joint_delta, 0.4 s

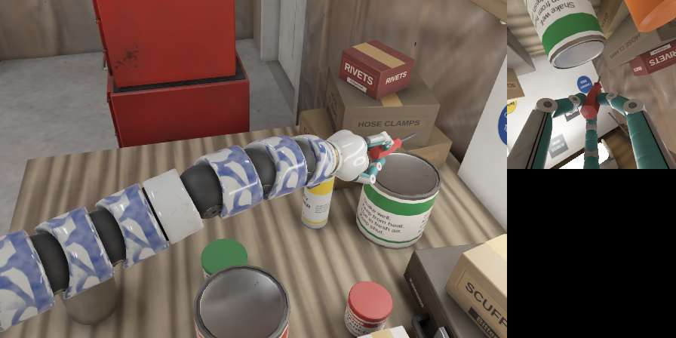R joints 109 15 -26 12 -18 -11 -54, 422 -1117 280, 38 -85 -35, 65 -2 76, 18, tips 0 -17 146, 15 9 146, -15 8 146. Torso joints 769. Camera -179 -731 815, 74 -17 -65, -22 -98 1

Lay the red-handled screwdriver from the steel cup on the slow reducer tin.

R458516553483650527484485t500513494i481488488m518489490
